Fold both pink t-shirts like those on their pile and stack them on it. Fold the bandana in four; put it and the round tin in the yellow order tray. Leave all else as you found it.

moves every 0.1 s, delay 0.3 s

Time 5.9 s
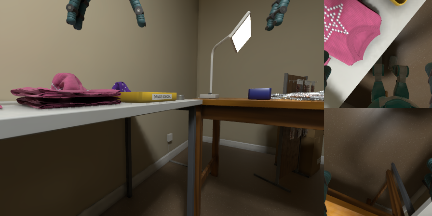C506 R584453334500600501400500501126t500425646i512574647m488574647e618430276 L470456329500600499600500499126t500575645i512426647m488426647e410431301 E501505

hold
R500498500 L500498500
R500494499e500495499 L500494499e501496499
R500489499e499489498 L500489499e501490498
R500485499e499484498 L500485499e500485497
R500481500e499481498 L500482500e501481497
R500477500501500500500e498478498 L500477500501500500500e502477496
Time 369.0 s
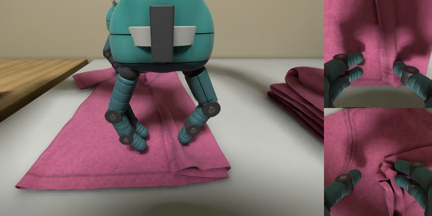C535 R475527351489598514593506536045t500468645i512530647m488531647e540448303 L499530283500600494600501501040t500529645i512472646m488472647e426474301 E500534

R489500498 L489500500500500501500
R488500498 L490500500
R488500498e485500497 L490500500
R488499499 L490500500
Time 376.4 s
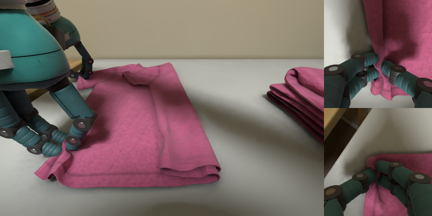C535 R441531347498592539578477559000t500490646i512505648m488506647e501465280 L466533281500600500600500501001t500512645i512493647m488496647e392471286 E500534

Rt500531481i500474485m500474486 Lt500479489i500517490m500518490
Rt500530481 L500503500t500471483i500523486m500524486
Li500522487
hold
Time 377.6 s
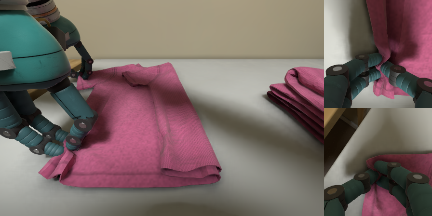C535 R441531347498592539578477558000t500492645i512503647m488504647e501465280 L466533281500600500600500501000t500512644i512498646m488498646e392471286 E500534

R507488501497504503500t500515493i500487494m500489495 L502495500
R508487501496504503500 L502494500498501501500
R510486501496505503500 L502494500498500501500
R512486501496506504500 L503494500498500501500
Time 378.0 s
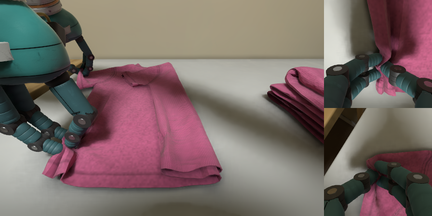C535 R443527347497593537581480556000t500492646i512503647m488504647e505460284 L466532281499600499600501502000t500511644i512498646m488498646e392470286 E500534

R513486501496506504500 L503494500
R515487501495507504500 L504495500499500501500
R517487501495507504500 L505495500499500501500
R519487501495507504500 L506496500
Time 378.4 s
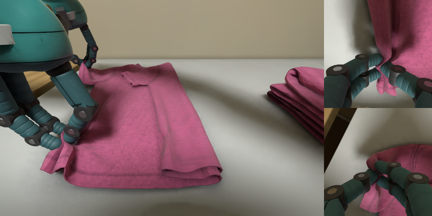C535 R447521348495595532586488550000t500492646i512503647m488504647e512453290 L467529281498600496600502501000t500511644i512498646m488498646e394469288 E500534

R520489501495508504500e523484509 L506496500500500501500
R521491501495508504500m500488494 L507497500500500502500
R521493501495507504500 L507497500500500502500
R521497501495508504500 L507498499500500502500
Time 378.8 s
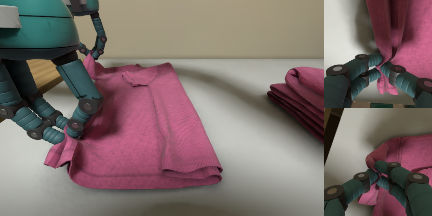C535 R454515348492596526591496542000t500492646i512503647m488504647e522446296 L469527281497600495600503501000t500511644i512498646m488498646e397468290 E500534

R521498501495508504500 L508498500500500502500
R522499501495508503500 L508499500500500502500
R523499502495509503500 L508499500500500502500
R522500502495509504500 L508499499500500502500
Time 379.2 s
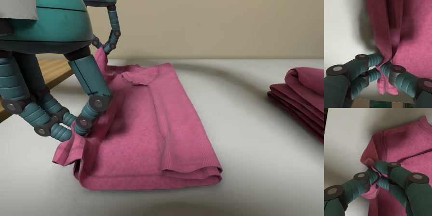C535 R463512348489597520595505530000t500492646i512503647m488504647e533441299 L472525281494600495600506501000t500511644i512498646m488498646e402468293 E500534

R522500501496508504500 L508499500500500502500
R522501501496508503500 L508500500500500502500
R521503501496508502500e519496501 L507501499500500502500
R521506500496508502500 L507502499
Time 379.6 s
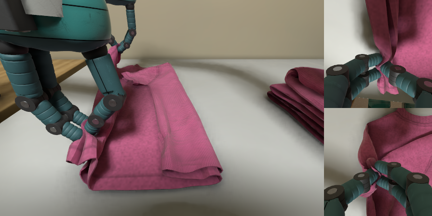C535 R473512349485598515598512517000t500492646i512503647m488504647e543440302 L475525281491599495600509501000t500511644i512498646m488498646e407468296 E500534

R521507501497508502500 L508502500500500501500
R521509501497508502500 L508502500500500502500
R520510501497508502500 L507503500
R519510501498507502500 L507503500500500501500
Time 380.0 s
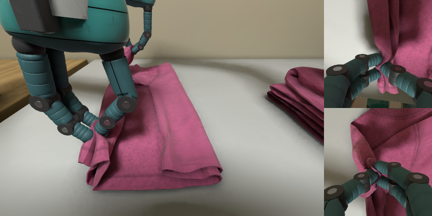C535 R482513349483598512598517505000t500492646i512503647m488504647e553439303 L478525281488599495599512501000t500511644i512498646m488498646e412469298 E500534

R517510501498506502500 L506503500500500501500
R516510501498505501500 L506503500500500502500
R515510500498505501500 L505504500
R513510500498504501500 L505504500
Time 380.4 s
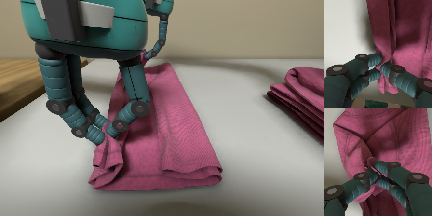C535 R491517350481598510598520493000t500492646i512503647m488504647e561440304 L482526281486599495599514501000t500511644i512498646m488498646e417469299 E500534

R511509501499504501500 L504503500500500501500
R509508501499503501500 L504503500
R508507500499503500500 L504503500
R506506500499502500500
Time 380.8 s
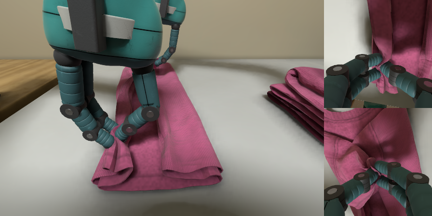C535 R497522350480598508597521485000t500492646i512503647m488504647e567443304 L484528282484599495599516501000t500511644i512498646m488498646e421470300 E500534

R504504501500502500500 L501502499500500501500
R502502500
R501501500 L501500500
hold
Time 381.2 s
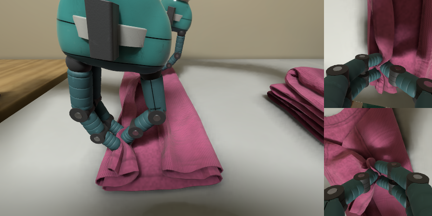C535 R500525350479598508596522480000t500492646i512503647m488504647e569444304 L485529282483598495599517501000t500511644i512498646m488498646e423471301 E500534

hold
hold
hold
hold
hold
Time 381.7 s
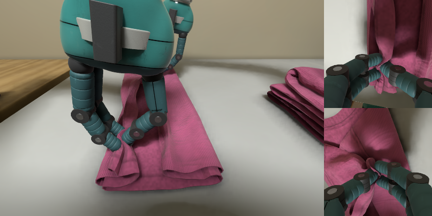C535 R501526350479597509595522479000t500492646i512503647m488504647e570444304 L486529282482598495598518501000t500511644i512498646m488498646e424471301 E500534

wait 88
R503500500499500501500 L500501500
R506501501e503497499
R509501503499501500500e504498499 L501501500
R510501503 L501501500
R511502503499501500500 L501501500500500499500
R511501503499502500500 L501501500
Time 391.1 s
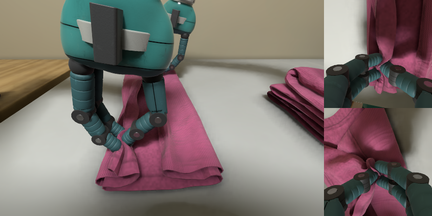C535 R503526351479597508595523479000t500492646i512503647m488504647e571444304 L486529282482598495598518501000t500511644i512498646m488498646e424471301 E500534

R510501502 L501502499
R507501502499501500500
R504501501
hold
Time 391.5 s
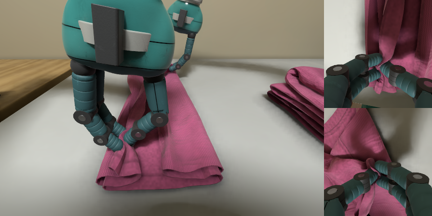C535 R507526352479598507595522476000t500492646i512503647m488504647e573444303 L486530282483598495599517501000t500511644i512498646m488498646e424472301 E500534

hold
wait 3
R501500500500500498500t500511494i500491495m500492496 L501500500500500498500t500477487i500515490m500517489
R502500500500500495500t500496498i500507499m500507499 L501499501500500495500t500494496i500498497m500499497
R502500500500500493500t500481500i500520500m500522500 L502499501499500493500t500512501i500480501m500480500
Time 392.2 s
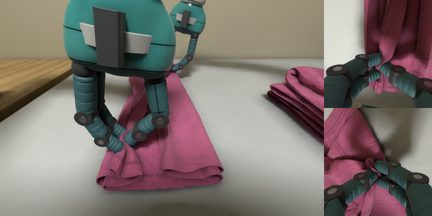C535 R509526352479598506595522476000t500492646i512503647m488504647e575445303 L486530281483598495599517501000t500511644i512498646m488498646e424472301 E500534

R503500500500500493500t500477500i500521499m500522500 L503500500499500493500t500518502i500476501m500475501
R505500499500500493500t500480501i500523500m500521501 L504500501500500494500t500521503i500476502m500475501
R506500499500500494500t500491500i500513500m500511500 L505499501500500494500t500511501i500487500m500487500
R506500499500500494500 L506499501500500494500t500503500i500496500m500496500
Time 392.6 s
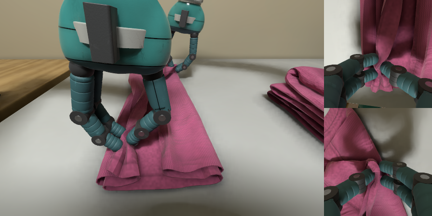C535 R510526352486599506596515476016t500482645i512514647m488515647e572444303 L487530282491599494600509501009t500515644i512488645m488489646e421473300 E500534

R505500499500500493500 L506499500500500494500
R506500499499500493500 L506499501499500494500
R507499499499500494500 L505500501499500493500
R507499499500500494500 L506500501500499493500
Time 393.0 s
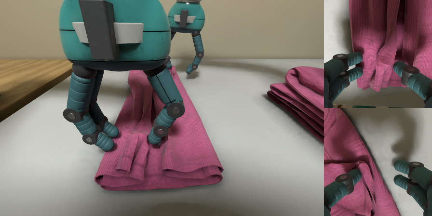C535 R513526352496600506597506476045t500468646i512530647m488530647e569442304 L490529282500600494600500501041t500530646i512471646m488471647e417474299 E500534

R507499499500500493500 L507499501500500493500
R507500499500500493500 L508499501499500494500
R508499499500500494500 L509499502500500494500
R508499499500500496500e497494499 L510499502500500496500e501499500
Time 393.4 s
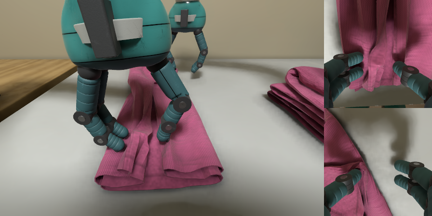C535 R516526352505600506597496475045t500468646i512530647m488530647e566441304 L493529282510599494600490501040t500529645i512472646m488472647e414476297 E500534

R509500498 L510499501500500498500
R510500498500500499500 L511499501
R511501498 L511500501
R510500499 L511499502
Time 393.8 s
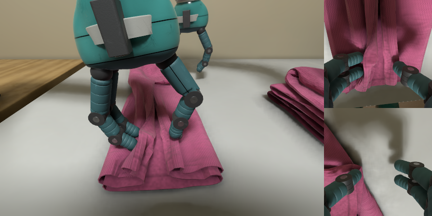C535 R519526351513599506596489475045t500468646i512530647m488530647e564440303 L497529283517598493599484501040t500529645i512472646m488472647e413477297 E500534

R510500499 L511500502
R510500499 L512500501
R510500498 L512499501
R510501498 L513499502
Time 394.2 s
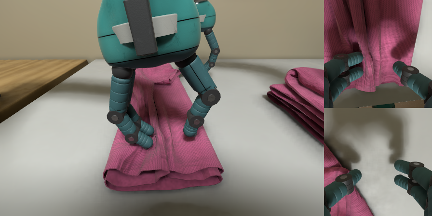C535 R524526350513599506596488475045t500468646i512530647m488530647e567439303 L502529284517598493599483501040t500529645i512472646m488472647e418477298 E500534

R510500499 L513499502
L508500502
hold
R500500500
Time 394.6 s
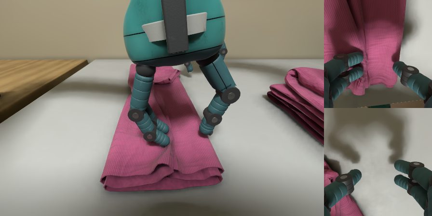C535 R528526350513599506596488475045t500468646i512530647m488530647e571438302 L507528284517598493599483501040t500529645i512472646m488472647e424477300 E500534

hold
hold
R500497500t500495500i500506500m500506500 L499494501t500506500i500494500m500494500
R499493501 L499487502t500508500i500492500m500492500
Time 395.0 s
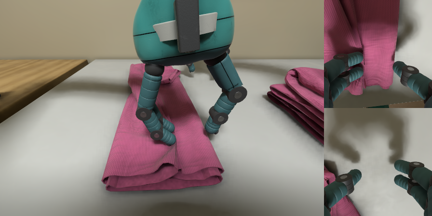C535 R529526350513599506596488475045t500468646i512530647m488530647e573438302 L508529285517598493599483501040t500529645i512472646m488472647e426477300 E500534

R498490502t500495500 L498482504
R498489502m500502500 L497481505
R498490502500498500500 L496485507499497500500
R498493502499495501500 L496490508499495500500
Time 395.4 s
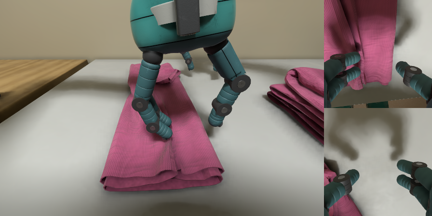C535 R529524350514599506596488475053t500465646i512535647m488535647e573437302 L508525285517598493599483501051t500535646i512467647m488467647e425476300 E500534

R497495503499492501500 L494493511499492500500
R497495504499490502500 L492494513499490500500
R496494504499488502500 L490495515498488499500
R496495504499487502500e501498499 L488495517498486499500
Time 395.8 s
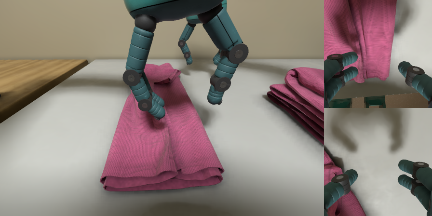C535 R528521351512599506597489480056t500463646i512536647m488536647e573436302 L506519289517598493598483506055t500537645i512464646m488464647e424472301 E500534

R496495505499486503500e501500500 L486495519498486500500
R496495506499485503500e502502500 L485495521499485500500
R496495506500484503500e501502501 L484496523499485500500
R495498505499485502500 L483499523498485500500
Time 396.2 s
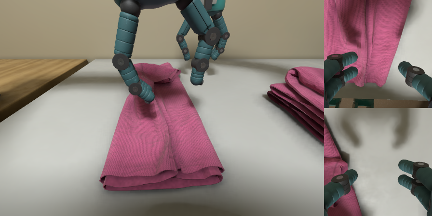C535 R526518353509599506600491499056t500463646i512536647m488536647e573435302 L502516296519598494595483526055t500537645i512464646m488464647e418470300 E500534

R495497506499485502500 L484497524498485500500
R494497506499485503500 L484497525498485500500
R494498506499485503500 L485498525498485500500
R495498506499485503500 L486498525499485500500
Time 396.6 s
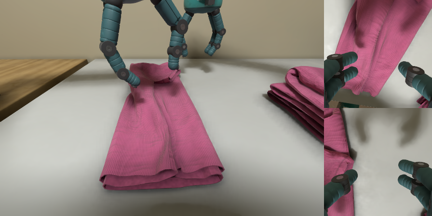C535 R524516355504600506598495522056t500463646i512536647m488536647e574437302 L495515305520598496587484547055t500537645i512464646m488464647e411469297 E500534

R495499506499485503500 L487499525499485500500
R495500507499485502500 L489500524498485500500
R494499507500485502500 L490500524498486500500
R493499506501485502500 L491500524499487499500
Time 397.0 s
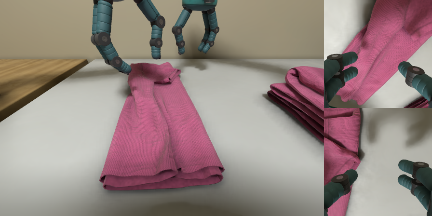C535 R522515358498600505590500544056t500463646i512536647m488536647e573439303 L488514316521598499574485566055t500537645i512464646m488464647e406468295 E500534

R494500505501485502500e495502501 L493500525499487499500
R494501505501485502500 L494501524498487499500
R493500506502485502500 L494501525498487498500
R493501506502485501500 L494502525499488498500
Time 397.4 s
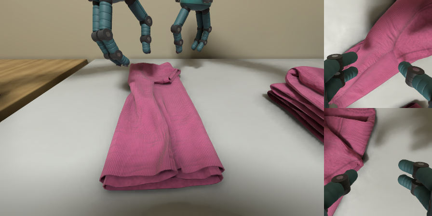C535 R519515360494600504578502563056t500463646i512536647m488536647e571443303 L484514327522598500558487580055t500537645i512464646m488464647e405468295 E500534

R492500506502485501500 L494502525499488499500
R492501506502486501500 L494501525498488499500
R492501506502485502500 L494502525498488498500
R492501506502485502500 L495503526499488498500
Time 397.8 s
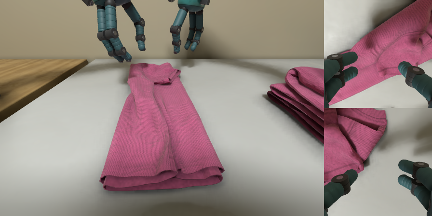C535 R516515363491600505561502579056t500463646i512536647m488536647e569444304 L481515338524597502542488590055t500537645i512464646m488464647e406468295 E500534

R492501506502486501500 L496503525499488499500
R492501506502486501500 L497503525499488499500
R493502505501487501500 L497503522499490499500
R493502505501488501500 L498503520499491499500
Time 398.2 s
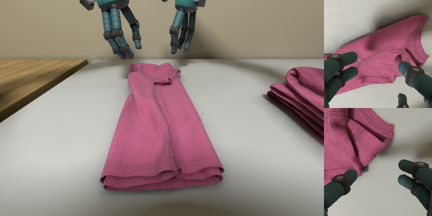C535 R512516365488599505542501591056t500463646i512536647m488536647e566447305 L479516349526597504524490596055t500537645i512464646m488464647e409468297 E500534

R494502504501490501500 L498503519499491499500
R494502504501491501500 L499503517499492499500
R495501504501492501500 L499503514499493499500
R496501503501493501500 L499502512500494499500
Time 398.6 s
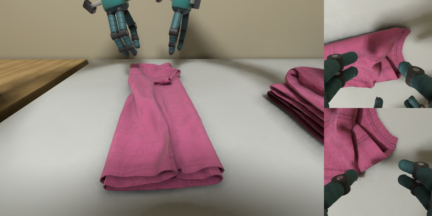C535 R509516368486599504524499597056t500463646i512536647m488536647e561450305 L478517359527596505509492599055t500537645i512464646m488464647e414468299 E500534

R497502502501494500500 L499502511500496500500
R497501502501496500500 L500502508500497500500
L500501504
L500500501500499500500
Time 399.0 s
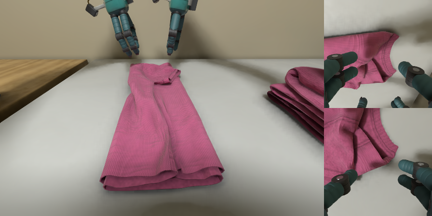C535 R507517369484599504512498599056t500463646i512536647m488536647e558452305 L477518365528596507499493600055t500537645i512464646m488464647e419468300 E500534

hold
hold
hold
R500505499500499500500e502508502 L500505500
R499515499499499500500e506534504 L500514500499500500500e497509503
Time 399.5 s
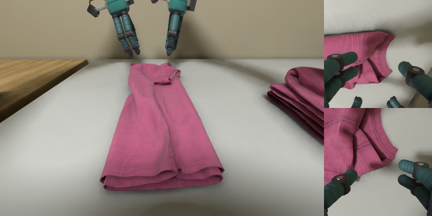C535 R507517369484599504510498599056t500463646i512536647m488536647e557453305 L477518367527596507497493600055t500537645i512464646m488464647e421468301 E500534

R499522499e508554506 L500522500e495517505
R500519501e506556504 L500518501e493520505
R501506502e501544502 L500507501e494513503
R501500500501500500500e496530499 L500499500501500500500
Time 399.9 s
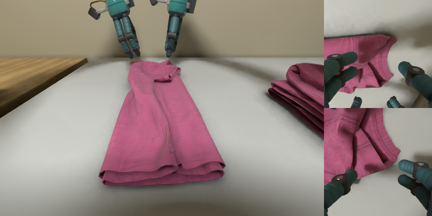C535 R506519369484599502509499600056t500463646i512536647m488536647e558456307 L477520367527596506497495600055t500537645i512464646m488464647e420467302 E500534

R500496501e496512497 L500496500
Re496503498
hold
hold
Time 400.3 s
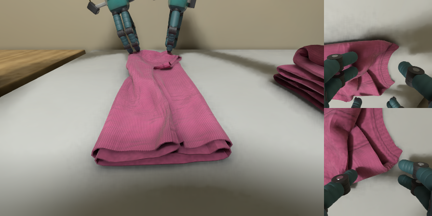C535 R507515371484599504509498600056t500463646i512536647m488536647e559470308 L477516368527596507497494600055t500537645i512464646m488464647e418466304 E500534

R498501503498499500500 L498501502496499500500t500499500i500501500m500501500
R496502506496499500500 L497502504491499501500
R495503509494498499500 L497504505489499501500
R497505506494497499500 L498507504488498501500
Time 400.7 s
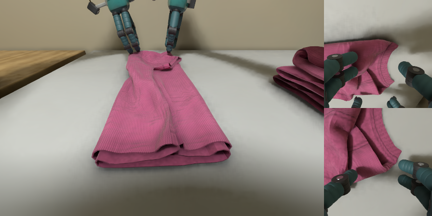C535 R507516371484599503509498600056t500463646i512536647m488536647e558471308 L477517368527596506497494600055t500537645i512464646m488464647e418466304 E500534

R498508501496498499500 L498510502491498501500
R501512500 L500512500
R501509501 L500509500
L500504500500500500500
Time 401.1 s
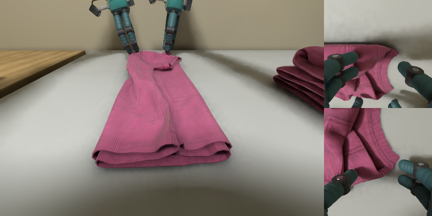C535 R505518373485599494506507600056t500463646i512536647m488536647e543463307 L476519370526596491494511599054t500536645i512465646m488465647e429465306 E500534

hold
hold
hold
hold
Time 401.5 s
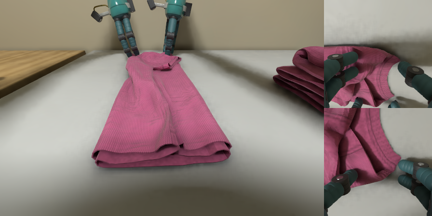C535 R505520373485599493506508600056t500463646i512536647m488536647e537462306 L476522370526596490494512599054t500536645i512465646m488465647e432466307 E500534

hold
R500501499 L500502500
R500503499 L501504500
R501505500 L501506500
R501506500 L501506501
R500506500 L501506500
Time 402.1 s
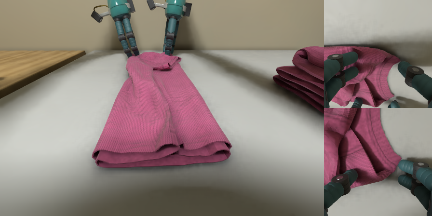C535 R505521373486599493506507600056t500463646i512536647m488536647e538462306 L476522370526596490494512599054t500536645i512465646m488465647e432466307 E500534

R500506500
hold
R500504499 L500505500t500501501
Rm500502501
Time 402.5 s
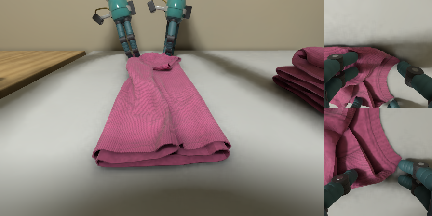C535 R505522373486599494506507600056t500463646i512536647m488535646e538463306 L476523370526596491493512599053t500535645i512465646m488465647e433467307 E500534

L500504500t500502501
hold
hold
Rm500503501 Lt500503501
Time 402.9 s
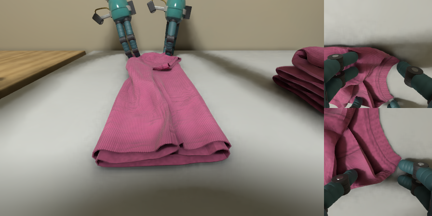C535 R505522373486599495506506600056t500463646i512536647m488535646e539463306 L476523370526596491493511599053t500535645i512465646m488465647e433467307 E500534

hold
Rm500503502
Lt500504501
hold
Lt500504500
Rm500504501
Rt500505500i500495500m500496500 Lt500496500i500505500m500505500
R500505498m500495500 L500504499498501500500
R500505497t500505500i500495500 L501504498t500495500i500505500m500505500
R500504496t500505500i500495500m500495500 L501505497498500500500t500495500i500505500m500505500
R501504496t500505500i500495500 L500505497498500500500t500495500i500505500m500505500
R501504497t500505500i500495500m500495500 L500505497497500500500i500505500m500505500
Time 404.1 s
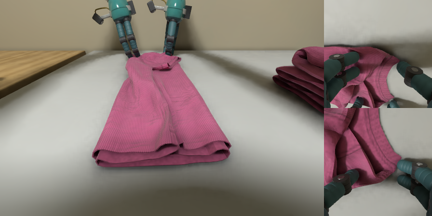C535 R505522373486599495506506600051t500466646i512533647m488534646e540464307 L476523370526596490494512599049t500534645i512468647m488468647e433467307 E500534

R500504497t500505500i500495500 L500505497t500495500i500505500m500505500
R500504497t500505500i500495500m500496501 L500505497i500505500m500505500
R500505497t500506500i500494500m500496501 L500505496497501500500t500495500i500505500m500505500
R501505497t500506500i500494500m500496501 Lt500496500i500505500m500505500
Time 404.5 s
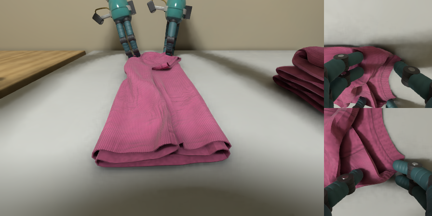C535 R505522373486599495506506600041t500471646i512527647m488531646e543466307 L476523370526596489494513599040t500530645i512473647m488473647e434467307 E500534

R501505497t500506500i500494500m500495500 L500505497t500496500i500505500m500505500
R501505497t500506500i500494500 L500505497498500500500t500496500i500505500m500505500
R500505496t500506500i500494500m500495500 L500505497497500500500t500496501i500505500m500505500
Rt500506500i500494500 L500505497t500496501i500505500m500505500
